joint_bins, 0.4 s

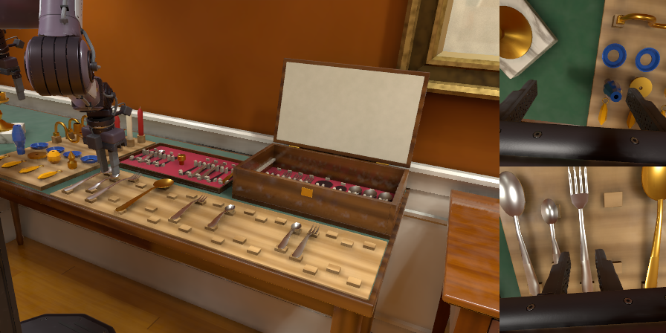R joints -38 29 -30 121 9 -68 32, 213 -150 73, 12 0 -99, 0 -100 0, 30. L joints -27 -4 18 131 37 -97 -52, 295 362 205, 14 5 -99, 3 -100 -5, 110. Torso joints 917. Base. Camera -554 -937 495, 85 40 -36, 44 -89 5

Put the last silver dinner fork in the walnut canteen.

132 123 128 111 126 140 128 69 128 128 128 128 128 128 128 255 128 128 128 128
